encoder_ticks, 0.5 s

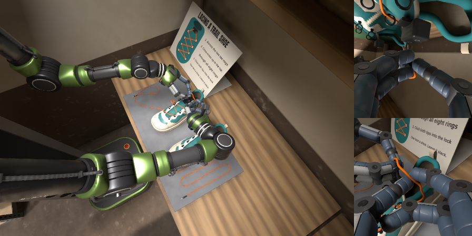R joints 11 18 63 75 -111 10, 594 -94 175, 43 81 -40, 83 -53 -19, 0, tips 0 -8 145, 12 6 145, -12 -21 98. L joints -18 -1 93 6 -25 -113, 589 -41 175, 38 -80 -47, 89 45 -6, 0, tips 0 8 145, 12 -6 145, -12 -6 144. Torso joints 743. Base. Camera 356 -367 800, 19 36 -91, 88 -47 0
2173,2253,2768,2902,788,2162,0,0,-8,145,12,6,145,-12,-21,98,1847,2041,3101,2120,1761,763,0,0,8,145,12,-6,145,-12,-6,144,743,0,0,2048

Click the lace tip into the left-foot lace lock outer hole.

2174,2255,2750,2895,791,2146,0,0,-7,145,12,4,145,-12,-22,97,1762,2004,3145,1621,1797,1064,0,0,8,145,12,-6,145,-12,-6,144,743,0,0,2048
